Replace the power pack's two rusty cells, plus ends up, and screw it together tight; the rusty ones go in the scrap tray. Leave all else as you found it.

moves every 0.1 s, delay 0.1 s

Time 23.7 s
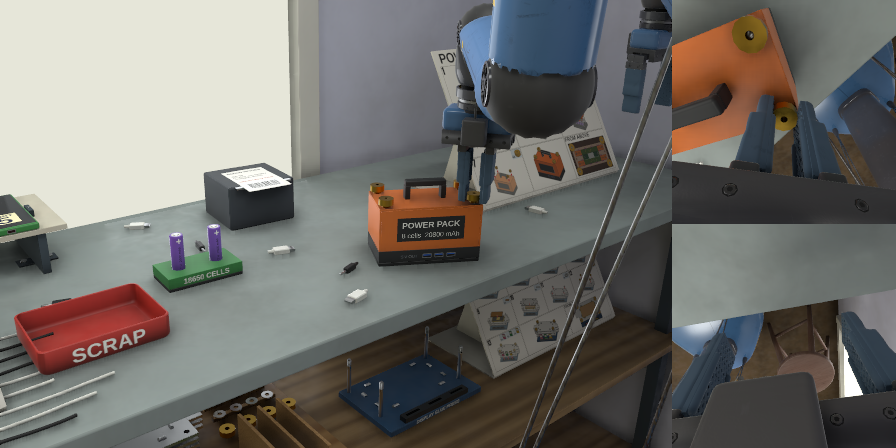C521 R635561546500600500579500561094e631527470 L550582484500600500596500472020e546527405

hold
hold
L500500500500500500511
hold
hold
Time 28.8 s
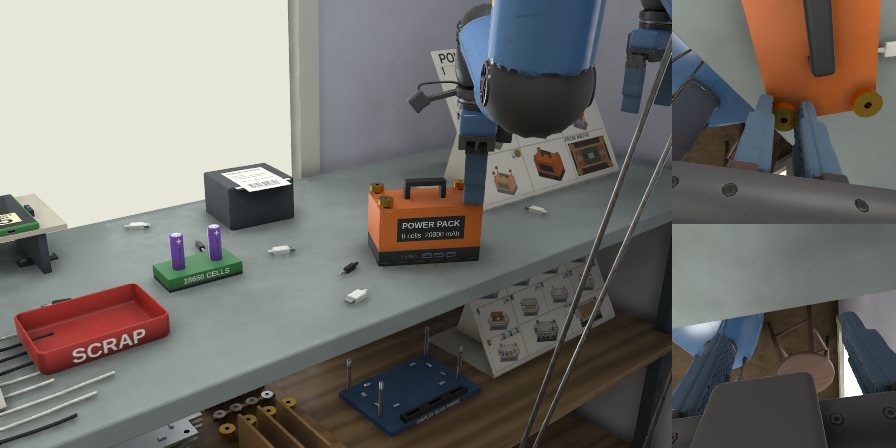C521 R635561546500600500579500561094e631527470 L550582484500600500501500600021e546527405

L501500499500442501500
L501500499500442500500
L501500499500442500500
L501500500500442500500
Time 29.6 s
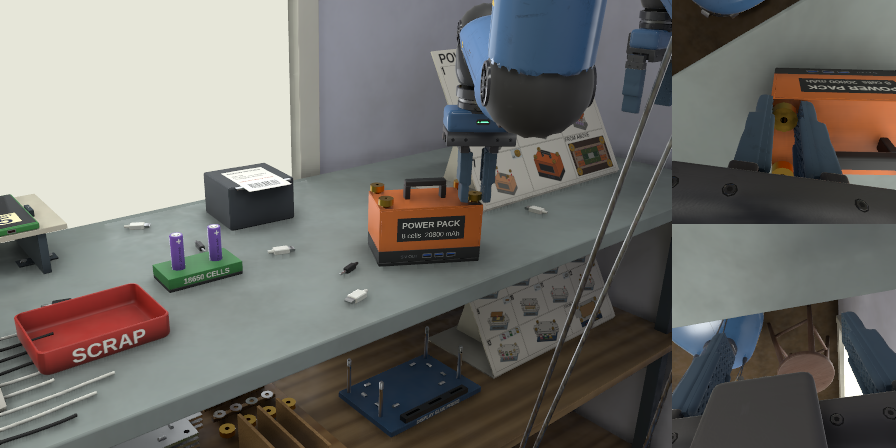C521 R635561546500600500579500561094e631527470 L550582484500600500402500479021e546527405

L500500500500442500500
L500500500500442501500
L500500500500442501500
L500500499500442500500
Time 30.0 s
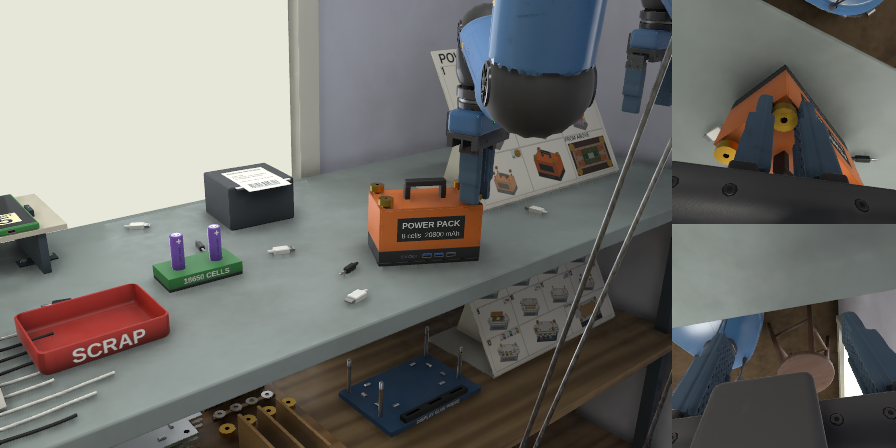C521 R635561546500600500579500561094e631527470 L550582484500600500456500410021e546527405

L500500499500442500500
L500500499500442500500
L500500499500442500500
L500500499500442500500
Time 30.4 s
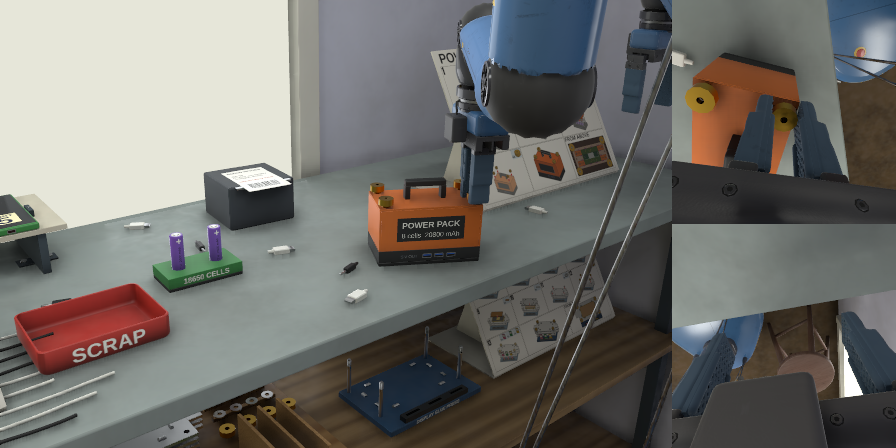C521 R635561547500600500579500561094e631527470 L550582485500600500542500409021e546527405

L500500499500442500500
L500500499500442500500
L500500499500455500500
L500500499500479500500
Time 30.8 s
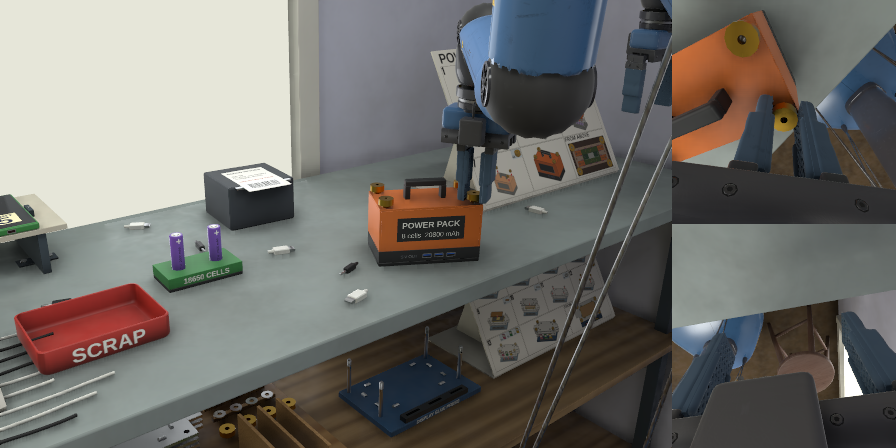C521 R635561547500600500579500561094e631527470 L550582485500600500595500468021e546527405

hold
hold
L500500499500500500510
L500500499500500500509
hold
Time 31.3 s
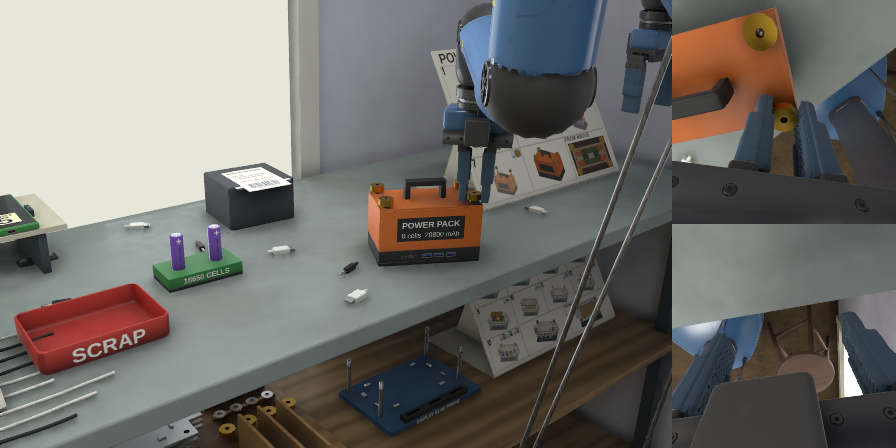C521 R635561547500600500579500561094e631527470 L550582484500600500596500473025e546527404

hold
L500499500500505500500
L500499500500525500500
L500500501500547500500
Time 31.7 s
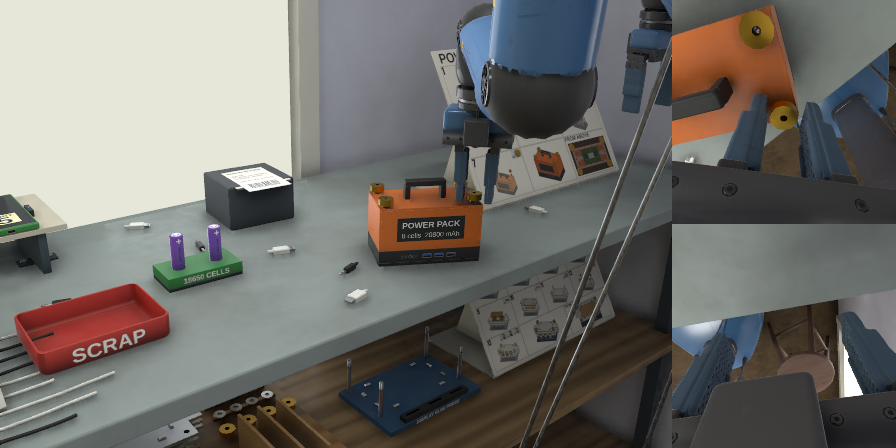C521 R635561546500600500579500561094e631527470 L550582484500600500590500457030e546527404

L500500501500556500500
L500500500500558500500
L500500499500558500500
L500500499500558500500
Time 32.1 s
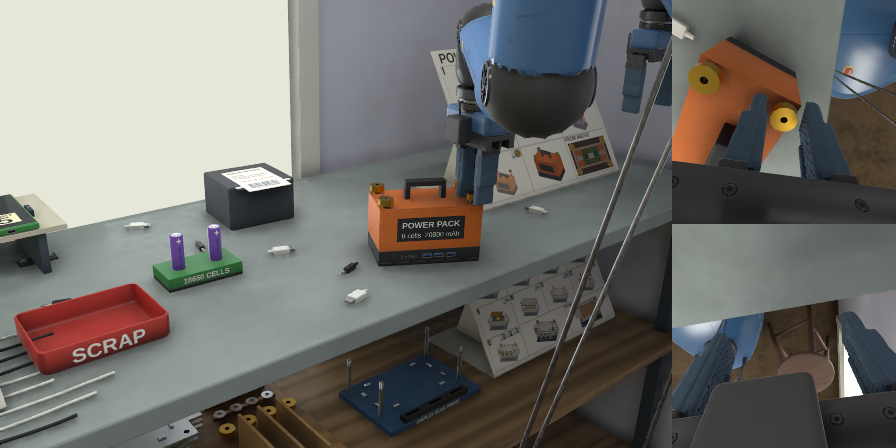C521 R635561546500600500579500561094e631527470 L550582484500600500525500403030e546527405

L500499500500558500500
L500499500500558500500
L500500500500559500500
L500500500500558500500
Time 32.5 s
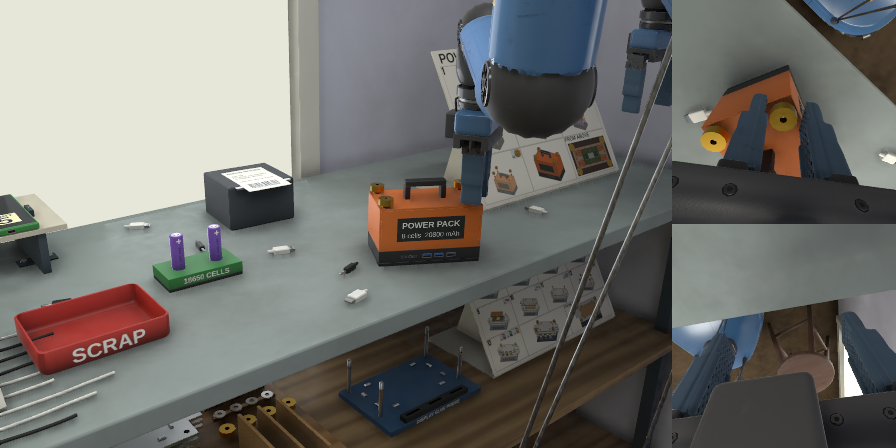C521 R635561546500600500579500561094e631527470 L550582484500600500439500420030e546527405

L500500500500558500500
L500500500500558500500
L500500500500558500500
L500500500500558500500
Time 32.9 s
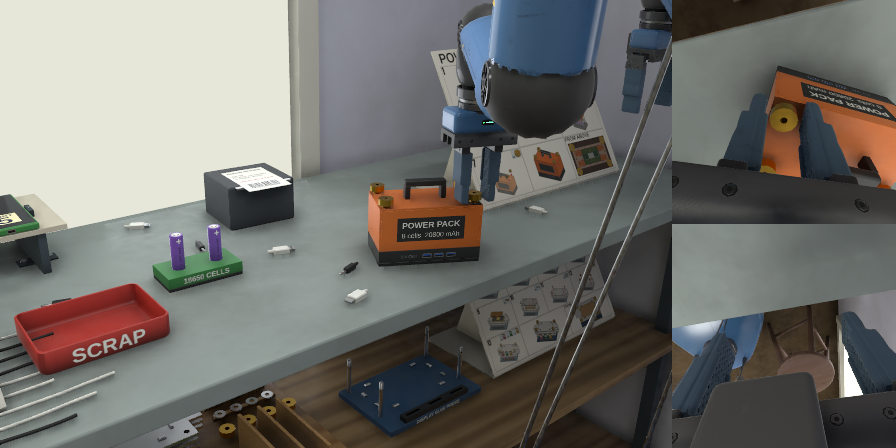C521 R635561546500600500579500561094e631527470 L550582484500600500400500497030e546527405

L500500500500558500500
L500499500500559500500
L500499500500558500500
L500500500500558500500
